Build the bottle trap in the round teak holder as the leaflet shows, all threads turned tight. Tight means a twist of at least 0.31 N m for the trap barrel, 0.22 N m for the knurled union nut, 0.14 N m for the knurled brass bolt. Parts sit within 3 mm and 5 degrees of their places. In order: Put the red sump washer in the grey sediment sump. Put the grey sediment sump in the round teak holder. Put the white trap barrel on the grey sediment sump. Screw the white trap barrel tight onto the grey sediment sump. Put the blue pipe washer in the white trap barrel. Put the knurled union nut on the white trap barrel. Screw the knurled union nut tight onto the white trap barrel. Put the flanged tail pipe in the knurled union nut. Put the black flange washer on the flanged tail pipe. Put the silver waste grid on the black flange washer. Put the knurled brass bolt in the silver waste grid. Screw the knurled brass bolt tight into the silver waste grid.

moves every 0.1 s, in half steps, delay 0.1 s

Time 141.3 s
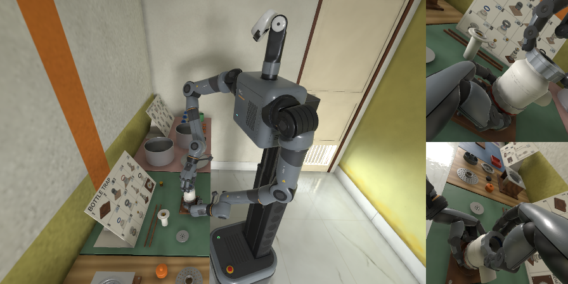C533 R476693438500600499445499417047t516514624i526577624m506579625r487542557e474591530 L476721437457537582586489550035t516488624i527418625m506455564r486457557e576640388

R501504498502606501500
R498504499502604501500e536584462
R498504499502604501500
R500504500502602501500e545584444
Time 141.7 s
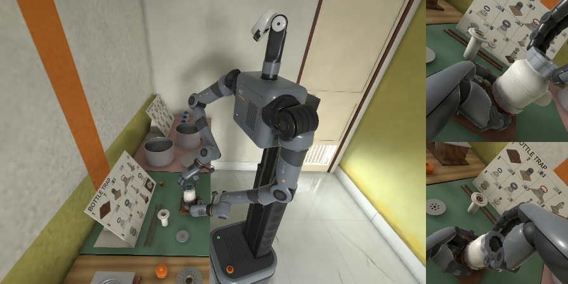C533 R476693438500600498402499480047t516514624i526577624m506579625r487542557e482607526 L476721437456537582586489550035t517488624i527418625m506455564r486457557e576640388

R500504500503596500500
R500504500503582500500
R502504501503550500500
hold
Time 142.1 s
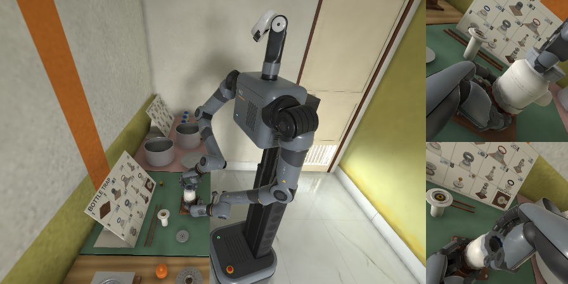C533 R476694438500600499410500544047t516514624i526577624m506579625r487542557e492623515 L476721437457537582586489550035t517488624i527418625m506455564r486457557e577640388

hold
R500500500500500500500
R500500500
hold
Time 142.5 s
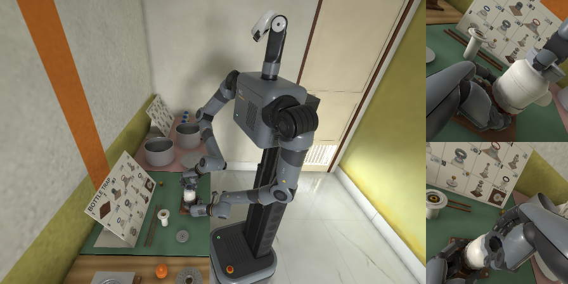C533 R476694438500600499412500547047t516514624i526577624m506579625r487542557e493624514 L476721437456537582586489550035t516488624i527418625m506455564r486457557e577640388

hold
R500502500500498500500t503528494i499487498m500484496r500501499
R502504501502494501500t501512499i500495500m500493499
R503504500502494501500t500499500i500501500m500501500r500499500
R503502500501490498500i500501500r500499501
R502502501501466498500t499499500i500501500m500502500
